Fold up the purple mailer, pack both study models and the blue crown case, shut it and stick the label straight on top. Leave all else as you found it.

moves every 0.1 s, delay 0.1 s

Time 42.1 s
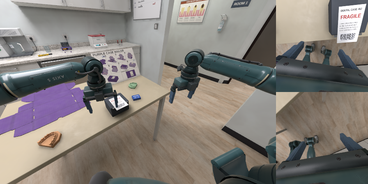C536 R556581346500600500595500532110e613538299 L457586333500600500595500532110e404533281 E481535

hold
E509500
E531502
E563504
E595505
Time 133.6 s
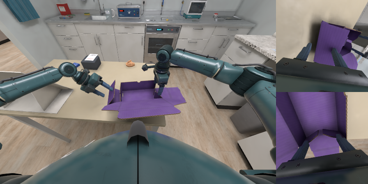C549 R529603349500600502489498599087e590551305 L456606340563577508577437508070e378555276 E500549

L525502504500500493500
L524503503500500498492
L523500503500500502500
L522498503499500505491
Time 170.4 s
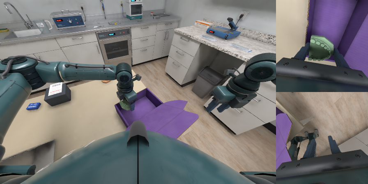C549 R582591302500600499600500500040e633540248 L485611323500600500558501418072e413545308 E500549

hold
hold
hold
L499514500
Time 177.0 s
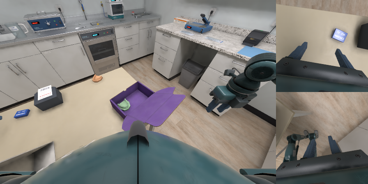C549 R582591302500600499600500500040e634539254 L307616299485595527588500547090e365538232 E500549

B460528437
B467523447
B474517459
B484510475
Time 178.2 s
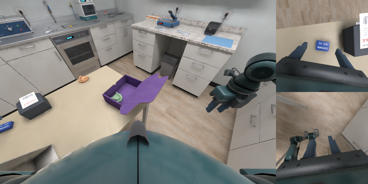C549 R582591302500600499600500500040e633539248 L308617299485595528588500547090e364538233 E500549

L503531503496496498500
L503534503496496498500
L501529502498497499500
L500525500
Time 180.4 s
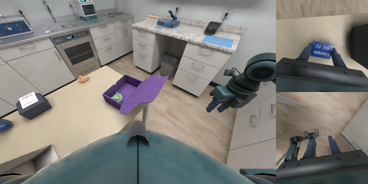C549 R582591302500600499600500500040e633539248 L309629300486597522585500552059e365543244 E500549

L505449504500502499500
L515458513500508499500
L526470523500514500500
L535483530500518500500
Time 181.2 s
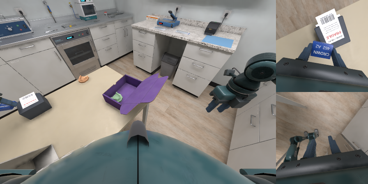C549 R582591302500600499600500500040e633539248 L330606319495597526599500516059e364538238 E500549

L541500535500520500500
L541500534500521500500
L541500534500521499500e504502528
L540500534500520499500e505499531
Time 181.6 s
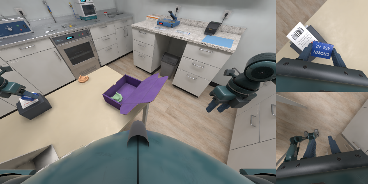C549 R582591302500600499600500500040e633539248 L349606334504597525599500483059e365540248 E500549

L541500535500520500500e509501532
L541499534500520501500
L542500533500521500500
L542500530500521500500
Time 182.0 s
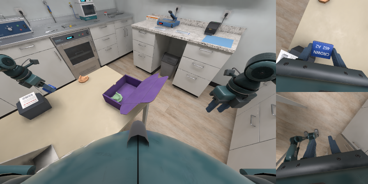C549 R582591302500600499600500500040e633539248 L367606350512597523589500453059e369541262 E500549

L545500526501521500500
L549500519501522500500
L551500511500521500500e511499519
L553500504500521500500e509497515
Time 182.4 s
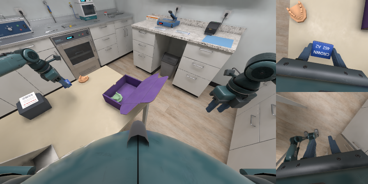C549 R582591302500600499600500500040e633539248 L387606360519597518568500427059e375543275 E500549

L552500499500521500500
L554500497500521500500
L553500497500520500500
L553500497500521500500
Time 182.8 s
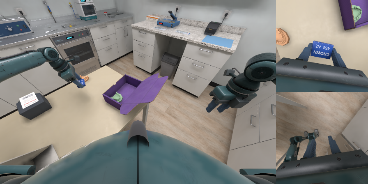C549 R582591302500600499600500500040e633539248 L411606360523597511542500409059e379542281 E500549

L552500498500521500500e516500519
L552500498500520500500e518498520
L553499497500520500500e521500522
L553500497500520500500e523502521
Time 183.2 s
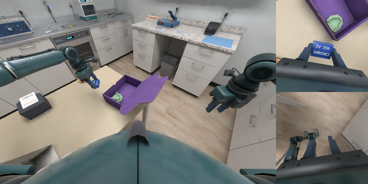C549 R582591302500600499600500500040e633539248 L434607359525597503511500401059e386543289 E500549

L553500497500521500500e527502523
L552500497500521500500e530502523
L552500497500520500500e532501522
L552500497500520499500
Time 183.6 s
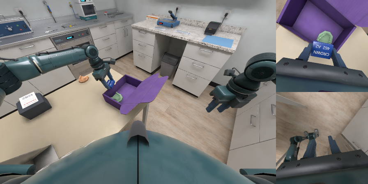C549 R582591302500600499600500500040e633539248 L458606357525597495479500402059e398543299 E500549

L551501497500520500500
L547505497500519500500
L540509498501516500500
L522507499501509500500
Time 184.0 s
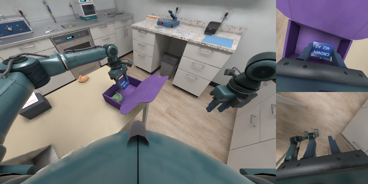C549 R582590302500600499600500500040e633539248 L479608356523597487451500413059e414545308 E500549

L507502500
hold
hold
hold
hold
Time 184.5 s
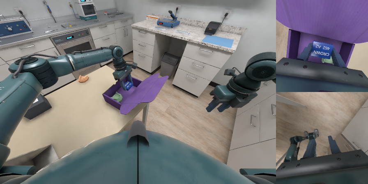C549 R582590302500600499600500500040e633539248 L483609356522597487447500415059e420546310 E500549

L502514498
L504529497e505510500
L503539498
L501541499500500500500
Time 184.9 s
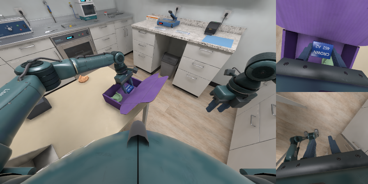C549 R582590302500600499600500500040e633539248 L484617355522597486447500415059e421549310 E500549

L499537500
L500528500
L500520500
L500514500500500500512
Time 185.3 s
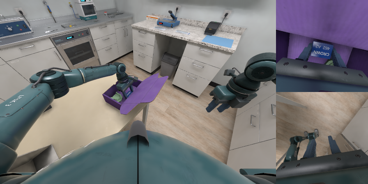C549 R582591302500600499600500500040e633539248 L484632355522597486447500415059e424557309 E500549

L500507500
hold
hold
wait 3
R522505499500511500509 L500478500
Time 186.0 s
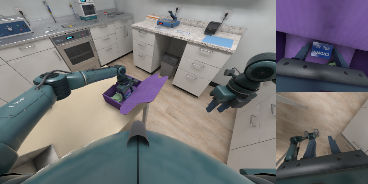C549 R582591302500600499600500500040e633539248 L484635355522597486447500415071e425559308 E500549

R544509498500522500517 L500456500e488474503
R552511496500525500500 L500448500
R551511496500525499512 L499452499500498501497
R551511497500525499500 L491462495499489501500
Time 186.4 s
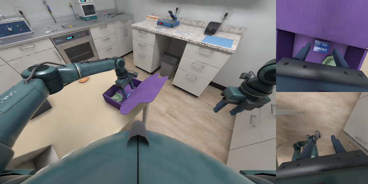C549 R597594302500600499597500475057e634537238 L484620355522597487447500415071e421551310 E500549

R551511497501525499509 L483474489499478502496
R550511497501525499500 L478484486500472503500
R551510497500525499508 L477488485500470504496e469486487
R550510497500525500500 L477490485499469504500e473485487
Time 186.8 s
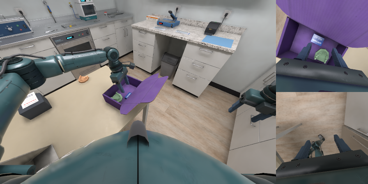C549 R620599300500600500580500439074e634535228 L478607351522597493473499404065e410544306 E500549

R550511497500525500509 L476490485499469504497
R550511497500525499500 L475490484499469503500
R549510497500525499509 L475490484498469503496
R549511498500524499500 L476490484498469504500
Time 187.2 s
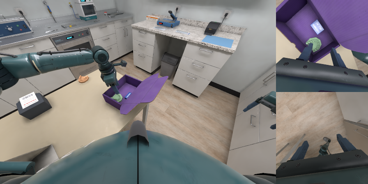C549 R642604299499600499550500414091e633534227 L467603344517599503521499402058e397539299 E500549

R549512498500524499506 L476491484497469504497e483490486
R542516498501521499500 L476491484497469503500e482490484
R533519498501517499500 L475490483497469502496e484492484
R519513499500509499500 L475490483496469502500
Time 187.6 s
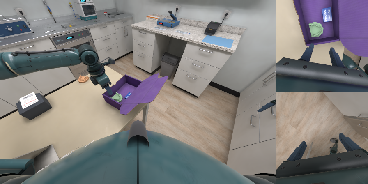C549 R663609298499600500517500401105e634536232 L456598337509599506563499423051e389535292 E500549

R506504500500503499500 L476490483496469502497
R500501501500500499500 L475490482496469502500
L475490483496469502496
L476490483496469502500
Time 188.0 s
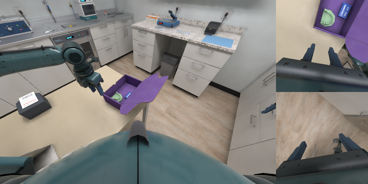C549 R668612298500600500508500400105e634537235 L445593329504600504592498461044e382532284 E500549

L478491483496471502500
L487494490497483501500e494494490
L496498497499494500500e499495497
R500500500 Le500499500
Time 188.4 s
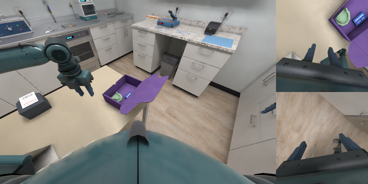C549 R668612298500600500508500400105e634537235 L437589323500600500600500499040e377531278 E500549

hold
hold
hold
hold
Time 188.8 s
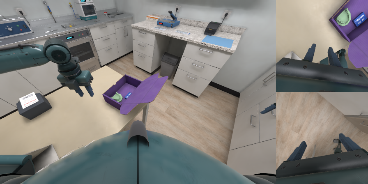C549 R668613298500600500508500400105e634537235 L436590323500600500600500500040e377531277 E500549

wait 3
B501499502
B501496506
B502492512
L501499500 B503488519
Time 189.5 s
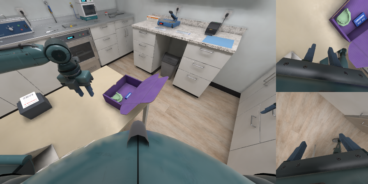C549 R668613298500600500508500400105e634537235 L436590323500600500600500500040e377531277 E500549

B504484525
L500500501 B504481531
B505478536
B507475541
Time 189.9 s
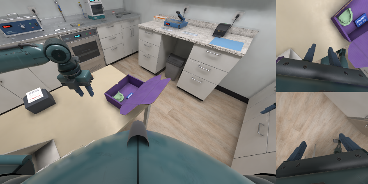C549 R668613298500600500508500400105e634537235 L436590323500600500600500500040e377531277 E500549

B508471546
B508469549
B508468552
B509466556
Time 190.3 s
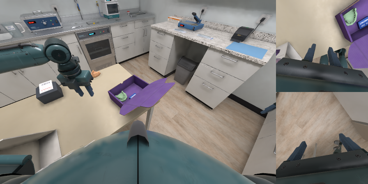C549 R667613298500600500508500400105e634537235 L436590323500600500600500500040e377531277 E500549

B510465557
B510463559
B510462561
B510463560
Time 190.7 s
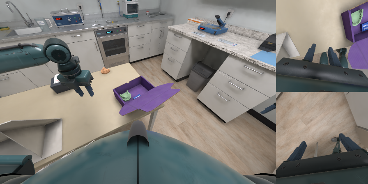C549 R668613298500600500508500400105e634537235 L436590323500600500600500500040e377531277 E500549

B511464560
B510464559
B509465556
B509467553
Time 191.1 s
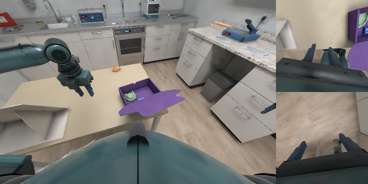C549 R668613298500600500508500400105e634537235 L436590323500600500600500500040e377531277 E500549

B509469550
B508472546
B506474542
B505477537
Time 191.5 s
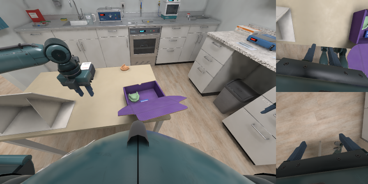C549 R667613298500600500508500400105e634537235 L436590323500600500600500500040e377531277 E500549

B505480532
B504484527
B503488520
B502491514
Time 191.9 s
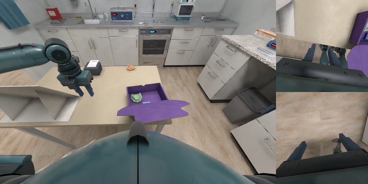C549 R667613298500600500508500400105e634537234 L436590323500600500600500500040e376531277 E500549

B501495508
hold
hold
hold
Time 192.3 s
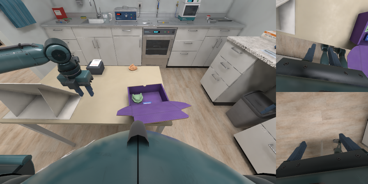C549 R667613298500600500508500400105e634537235 L436590323500600500600500500040e377531277 E500549

hold
hold
hold
B500499502
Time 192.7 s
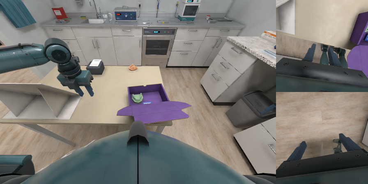C549 R668613298500600500508500400105e634537235 L436590323500600500600500500040e377531277 E500549

B499497505
B498495508
B497493510
B497491512
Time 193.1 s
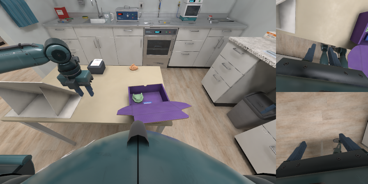C549 R668613298500600500508500400105e634537234 L436590323500600500600500500040e377531278 E500549

B497489515
B496488517
B496487520
B495485522
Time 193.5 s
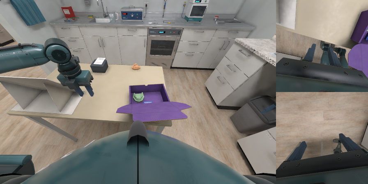C549 R668613298500600500508500400105e633537234 L436590323500600500600500500040e376531279 E500549

B495483525
B494481527
B494480529
B493479531
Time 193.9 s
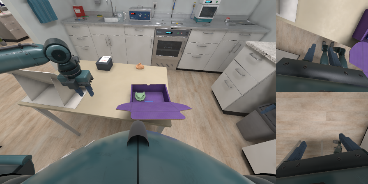C549 R668613298500600500508500400105e633537233 L436590323500600500600500500040e376531279 E500549

B493477533
B492475536
B492474539
B492473540
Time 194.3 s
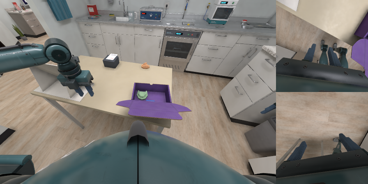C549 R668613298500600500508500400105e633537233 L436590323500600500600500500040e376531280 E500549

B492471541
B491470543
B491469545
B490467548
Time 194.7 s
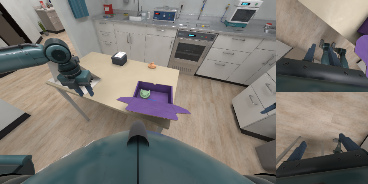C549 R667613298500600500508500400105e632537233 L436590323500600500600500500040e376531280 E500549

B490466549
B490466549
B490465551
B489464553
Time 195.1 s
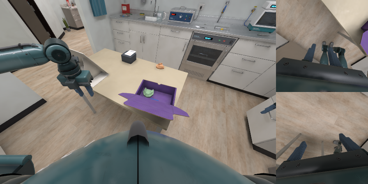C549 R668613298500600500508500400105e632537233 L436590323500600500600500500040e376531281 E500549

B489463553
B489462555
B489461556
B489461557
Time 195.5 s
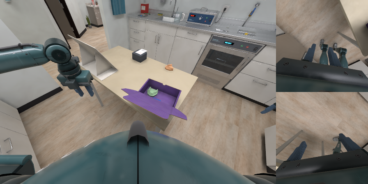C549 R668613298500600500508500400105e632537232 L436590323500600500600500500040e376531281 E500549

B489461557
B489460558
B488459559
B488460558
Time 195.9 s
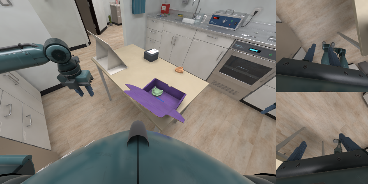C549 R668613298500600500508500400105e632537232 L436590323500600500600500500040e376531281 E500549

B489460558
B489459558
B488459559
B488459560
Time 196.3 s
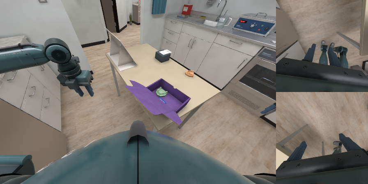C549 R668613298500600500508500400105e632537232 L436590323501600500600499500040e376531281 E500549

B489460558
B489459559
B489460558
B488460557
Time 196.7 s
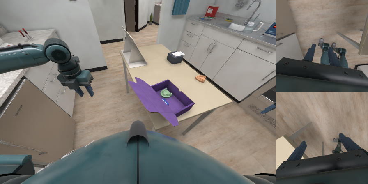C549 R668613298500600500508500400105e632537232 L436590323500600500600500500040e376531281 E500549

B488460557
B489461556
B489462556
B489463554
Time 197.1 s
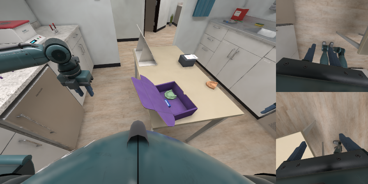C549 R668613298500600500508500400105e632537233 L436590323500600500600500500040e376531281 E500549

B489463554
B490464552
B490465551
B490466549
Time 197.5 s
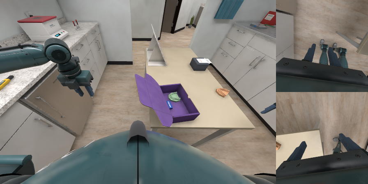C549 R668613298500600500508500400105e632537233 L436590323500600500600500500040e376531280 E500549

B490467548
B491468547
B491469545
B491470543
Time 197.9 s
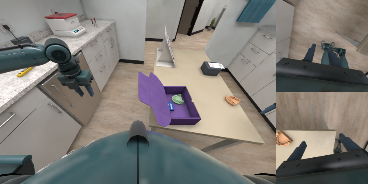C549 R668613298500600500508500400105e633537233 L436590323500600500600500500040e376531280 E500549

B491471541
B492473539
B492475537
B493476536
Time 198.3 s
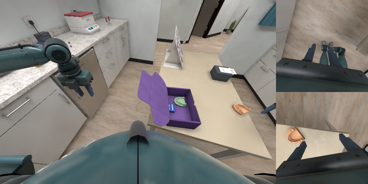C549 R668613298500600500508500400105e633537233 L436590323500600500600500500040e376531280 E500549

B493477533
B493479530
B494480529
B494481527
